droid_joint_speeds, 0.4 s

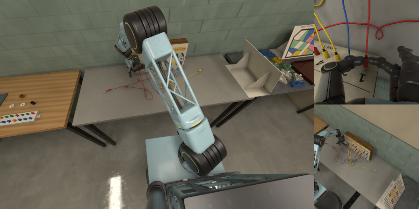R joints -26 47 -4 81 -23 49 -55, 835 239 79, 21 -29 -93, -3 95 -30, 7, tips 0 -17 157, 30 94 176, 0 13 160, -30 95 176. Torso joints 495. Base. Camera 8 193 782, 52 -8 -85, -14 -99 0

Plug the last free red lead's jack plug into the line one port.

[0.06, -0.02, 0.08, 0.04, -0.02, 0.01, -0.21, 0.94, 0.000, -0.027, 0.013, 0.000, 0.000, 0.000, 0.000, 0.045, 0.025, 0.000, 0.000, 0.000, 0.000, 0.000, 0.000, 0.000]
